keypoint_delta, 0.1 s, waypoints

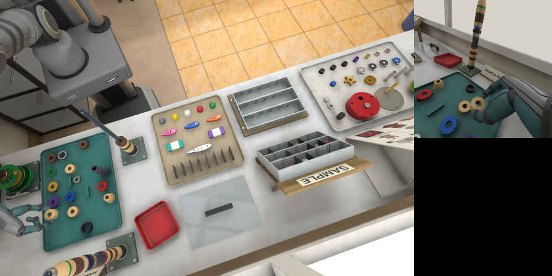R -469 594 11, 43 87 26, 52 0 -85, 13, tips 13 21 104, 13 58 105, 6 37 59. Base. Camera 1419, -5 93 35, 100 6 0

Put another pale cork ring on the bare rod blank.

R530440531507500487493500509t501512497i501489498m500500498 B500500500
